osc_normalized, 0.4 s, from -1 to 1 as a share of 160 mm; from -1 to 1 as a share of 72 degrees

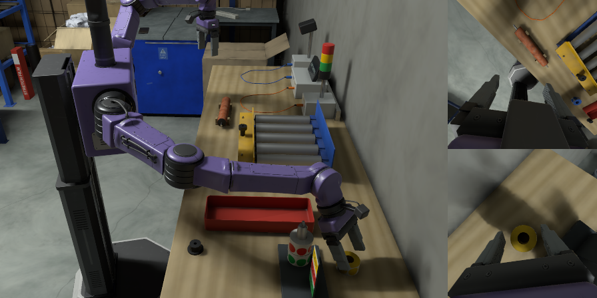R 631 -645 896, 32 -41 -86, -79 -61 0, 75. L 425 273 1151, 0 0 -100, 35 -94 0, 94. Base. Camera 180 -1274 1649, 17 83 -53, 98 -20 0

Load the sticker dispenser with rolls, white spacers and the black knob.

[-0.002, 0.001, -0.075, 0.000, 0.000, 0.000, -0.59, 0.000, 0.000, 0.000, 0.000, 0.000, 0.000, -1.00, 0.000, 0.000, 0.000]
